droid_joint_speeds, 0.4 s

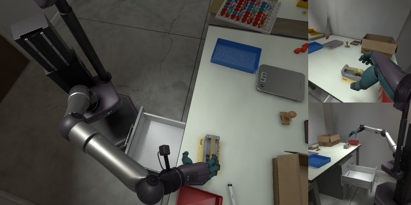R joints 2 51 49 38 15 68 -21, 632 341 620, -34 50 -79, 62 75 21, 80, tips 15 -1 124, 21 94 126, 4 94 125, -13 95 122, -27 96 106. Torso joints 368. Camera 648 192 1278, -39 15 -91, 48 88 -6

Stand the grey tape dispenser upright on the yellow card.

[0.01, -0.01, 0.00, 0.03, 0.01, -0.01, 0.00, 0.16, 0.000, 0.000, 0.000, 0.000, 0.000, 0.000, 0.000, 0.000, 0.000, 0.000, 0.000, 0.000, 0.000, 0.000, 0.000, 0.000]
